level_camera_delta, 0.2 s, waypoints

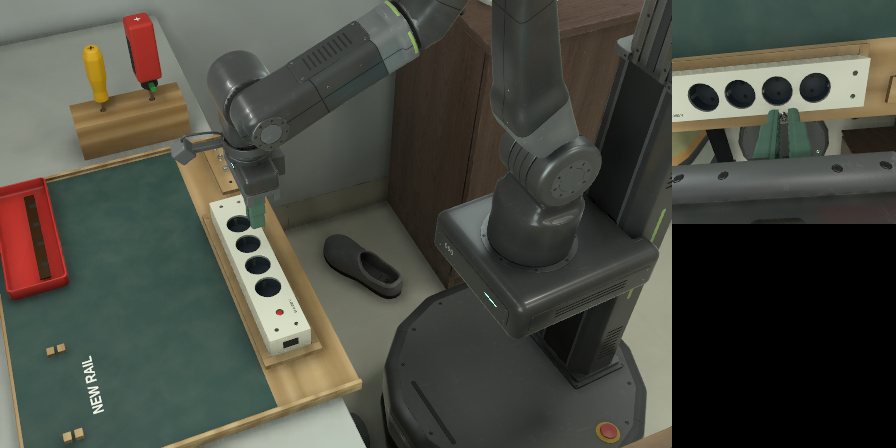R -113 811 823, 0 100 1, -38 0 92, 8. Camera 910, 0 71 71, 100 0 0

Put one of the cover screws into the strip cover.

R524498439499500500492
